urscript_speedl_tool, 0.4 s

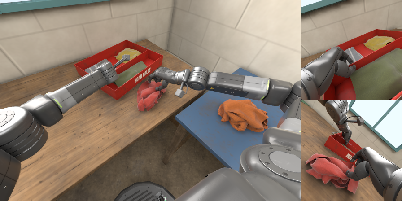R 37 427 461, -39 88 26, -74 -47 48, 20, tips 15 22 125, 15 71 125, 7 43 74, -10 40 66, -21 39 59. L -185 439 562, 12 86 49, 65 30 -70, 0, tips 17 -40 122, 17 -52 123, 6 -45 63, -10 -43 56, -22 -42 51. Base. Head -28 44. Camera 1299, 4 76 64, 100 -5 0

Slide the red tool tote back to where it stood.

speedl(in_tool([0.000, 0.000, 0.000, 0.00, 0.00, 0.00]), a=5) # right
rq_move(202) # right
set_thumb([0.000, 0.000, 0.000]) # right
set_index([0.000, 0.000, 0.000]) # right
set_middle([0.000, 0.000, 0.000]) # right
set_ring([0.000, 0.000, 0.000]) # right
set_little([0.000, 0.000, 0.000]) # right
speedl(in_tool([-0.015, -0.039, 0.007, -0.02, 0.01, 0.06]), a=5) # left
rq_move(255) # left
set_thumb([0.000, 0.000, 0.000]) # left
set_index([0.000, 0.000, 0.000]) # left
set_middle([0.000, 0.000, 0.000]) # left
set_ring([0.000, 0.000, 0.000]) # left
set_little([0.000, 0.000, 0.000]) # left
set_base([0.000, 0.000, 0.000])
set_head([0.00, 0.00])
